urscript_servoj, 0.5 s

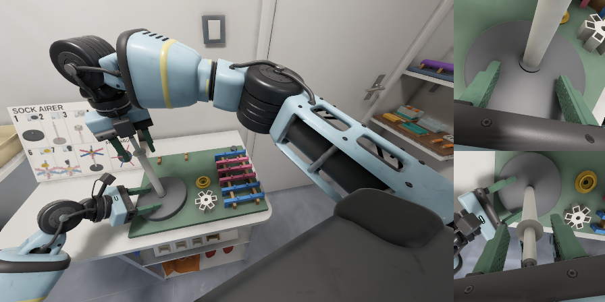R joints 125 -1 -85 62 -83 99 56, 539 47 253, 0 0 -100, 16 -99 0, 52. L joints 55 30 -34 101 -105 64 -38, 529 78 60, 24 -78 -58, -96 -29 0, 70. Torso joints 429. Base. Head -26 43. Camera 176 -36 524, 66 -32 -68, -43 -90 0
servoj([2.1845, -0.0257, -1.4869, 1.0835, -1.4402, 1.7285, 0.9714]) # right
rq_move(135) # right
servoj([0.9582, 0.5208, -0.5889, 1.7649, -1.8331, 1.1212, -0.6683]) # left
rq_move(92) # left
set_torso([0.429])
set_base([0.000, 0.000, 0.0000])
set_head([-0.4461, 0.7458])

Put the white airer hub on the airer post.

servoj([2.1805, 0.1150, -1.4712, 1.4044, -1.4608, 1.6738, 1.0984]) # right
rq_move(42) # right
servoj([0.9585, 0.5182, -0.5955, 1.7594, -1.8427, 1.1229, -0.6668]) # left
rq_move(93) # left
